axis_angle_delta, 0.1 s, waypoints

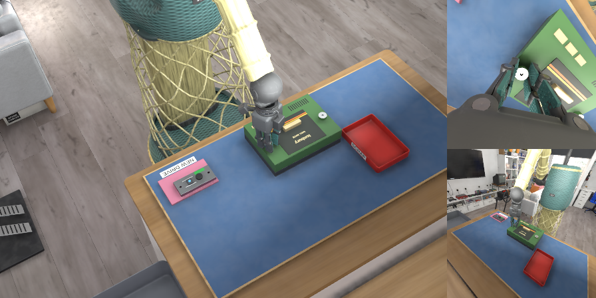R 756 -99 98, 0 0 -100, -38 92 0, 22. Camera 1656 -651 1429, -56 25 -79, 51 85 -9

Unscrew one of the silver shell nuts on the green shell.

position: 0.0 0.0 0.0; rotation: 0.00 0.01 1.00 41.3; gripper: 1.5
